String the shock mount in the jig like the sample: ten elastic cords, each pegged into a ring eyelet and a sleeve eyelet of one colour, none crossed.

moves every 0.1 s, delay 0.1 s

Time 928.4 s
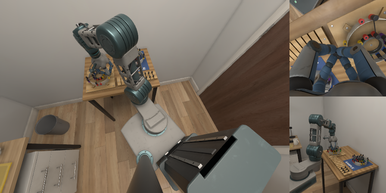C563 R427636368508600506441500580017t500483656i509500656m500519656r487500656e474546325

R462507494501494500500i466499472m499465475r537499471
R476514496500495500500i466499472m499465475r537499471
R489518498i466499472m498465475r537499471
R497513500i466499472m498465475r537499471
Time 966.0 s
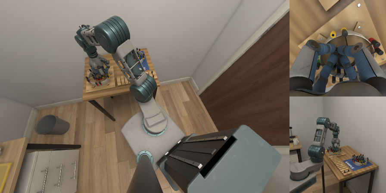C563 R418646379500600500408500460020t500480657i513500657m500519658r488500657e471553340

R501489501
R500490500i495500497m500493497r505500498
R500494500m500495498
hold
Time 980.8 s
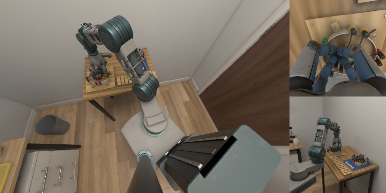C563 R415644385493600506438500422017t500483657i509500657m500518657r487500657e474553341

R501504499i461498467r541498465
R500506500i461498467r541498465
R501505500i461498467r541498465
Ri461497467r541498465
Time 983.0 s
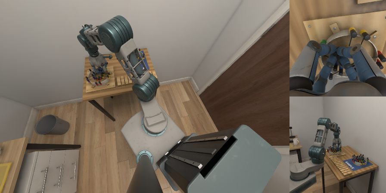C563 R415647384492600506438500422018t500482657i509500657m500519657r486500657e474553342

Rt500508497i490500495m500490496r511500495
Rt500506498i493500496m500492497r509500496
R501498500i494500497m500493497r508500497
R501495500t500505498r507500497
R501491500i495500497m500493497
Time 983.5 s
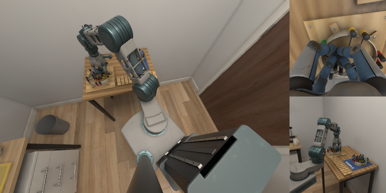C563 R416646384493600506438500422020t500481658i510500657m500520657r485500658e474553341

R501488501m500494497
R500489501r507500497
R500492500t500504498i496500498m500496498r505500497
hold
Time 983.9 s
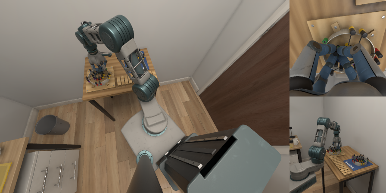C563 R415642385493600506438500422015t500481658i510500657m500515655r485500658e475552341

hold
R500500500i495500498
hold
hold
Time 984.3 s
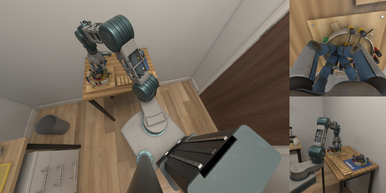C563 R416642384493600506438500422015t500481658i511500657m500515655r485500657e475552340

R501500503500496500500t500509496i488500493m500494497r511500494
R503499508500489500500t500514493i480500488m500485492r519500489
R505499512500478500500t500518490i475500483m500481489r525500485
R505500513499467499500t500518490i474500482m500483489r526500484
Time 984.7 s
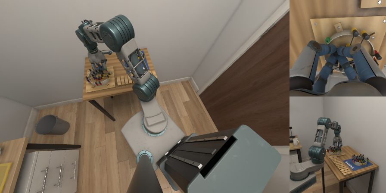C563 R417641387492600505452500412008t500483657i510500657m500509652r487500657e476553343

R504501511499461499500t500519489i471500479m500482488r528500482
R504502511500460499500i471500480m500483489r527500482
R504503510500462499500
R503505510500465499500
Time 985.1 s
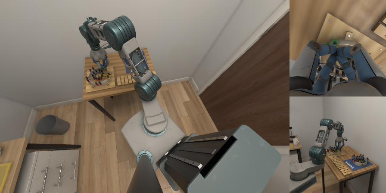C563 R418642392493600499508500400007t500483657i510500657m500508652r487500656e476556348

R502506507500476499500
R502503503501490500500
hold
R500499500500500500500
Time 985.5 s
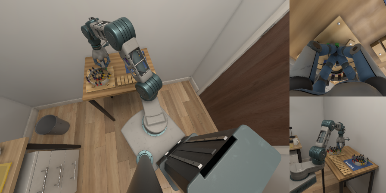C563 R419644394494600498530500405007t500483657i510500657m500508652r487500656e475558350

hold
hold
R501500500
R501502501
R502503502
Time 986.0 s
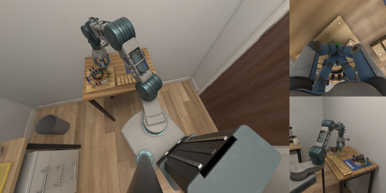C563 R419644394494600498530500405007t500483657i510500657m500508652r487500656e475558350

R501504501
R501505501
R500506500
R500505500
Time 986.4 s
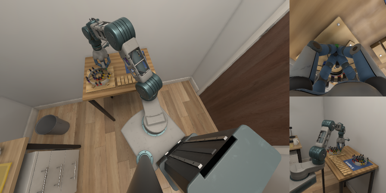C563 R419646394494600498530500405007t500483657i510500657m500508652r487500656e475558351

R500504500
hold
hold
R500504500t500522487i467500475m500479485r532500477
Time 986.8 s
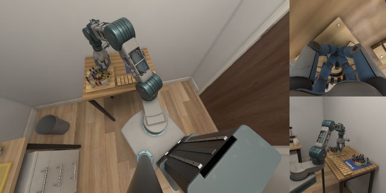C563 R419647394494600498530500405007t500483657i510500657m500508652r487500656e475558351

R500507500t500528482i460500466m500472477r539500468
R500509500t500529481i459500464m500471476r540500467
R500510500
R500510501r540500467
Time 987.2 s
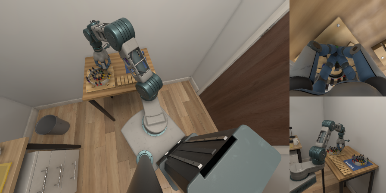C563 R419648394494600498530500405005t500483656i509500657m500508651r487500656e475559351

R500511501
hold
hold
R500505501t500526483i463500469m500474480r537500471
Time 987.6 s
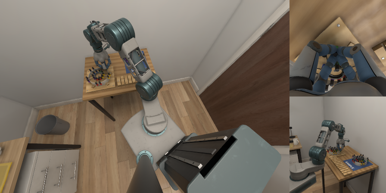C563 R419648394493600499530501405005t500483656i509500657m500507651r487500656e474559352

R500501501t500515492i479500485m500488493r522500486
R499500502t500503499i501500497m500505503r501500498
R498500503t500498501i510500501m500511506r494500501
R498500504t500498501i510500501r493500501
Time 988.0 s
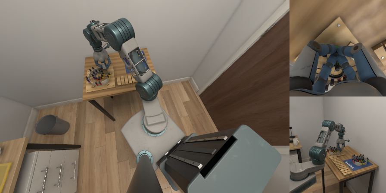C563 R419648394494600498530500405009t500483657i512500656m500510653r485500656e475559351

R498499503t500497501m500508503r494500501
Rt500499501i503500501r497500501
Rm500502501r500500501
Ri499500500r501500500
hold
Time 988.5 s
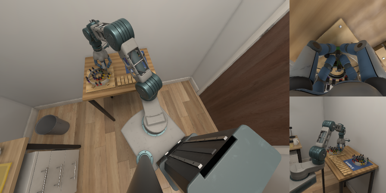C563 R418648395494600498530500405019t500481658i520500658m500519657r480500658e474559352

R500499500t500500499
R500493500500500499500
R500486500501500498500t500506500i494500500m500495500r505500500
R499483499501500497500t500505500
R498485498502500495500t500505500i494500500m500494500r505500500
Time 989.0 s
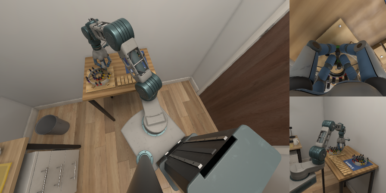C563 R418644395496600499530500405015t500484658i517500658m500517658r482500658e473559350

R498492498t500505500i494500500m500494500r505500500
Rt500505500i494500500m500494500r505500500
Rt500505500i494500500m500494500r505500500
Rt500506499i494500499m500493499r506500499
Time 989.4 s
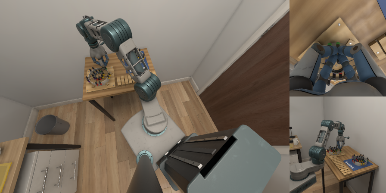C563 R418641395500600500530500405005t500488658i512500658m500512658r487500658e472558349

R500501500t500504499i496500498m500496498
R500503500t500506497i490500495m500491495r508500496
R500509500t500507497r508500496
R500514500t500506497m500491496r508500496
